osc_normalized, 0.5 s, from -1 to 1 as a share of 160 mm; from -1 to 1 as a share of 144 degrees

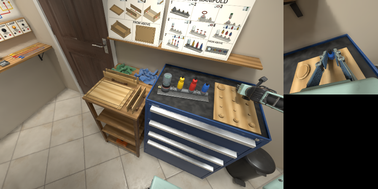R 822 -208 36, 85 -7 -52, -8 -100 0, 25. Base. Camera -6 167 608, 63 28 -72, 40 -92 0

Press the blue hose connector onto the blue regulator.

[-0.027, 0.034, 0.304, 0.001, -0.003, 0.000, 0.82, 0.000, 0.000, 0.000]
